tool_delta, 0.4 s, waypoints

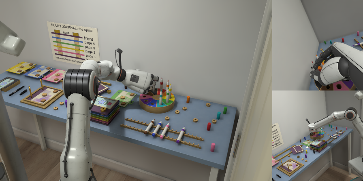R 85 700 1261, 47 54 69, 83 -2 -55, 0, tips 30 54 177, 31 81 176, 8 57 90, -14 54 84, -31 53 78. Base. Camera 811, 0 52 86, 100 0 0

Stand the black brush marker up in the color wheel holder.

R491500505t501508498i499494498m500499501r500500500l501500500
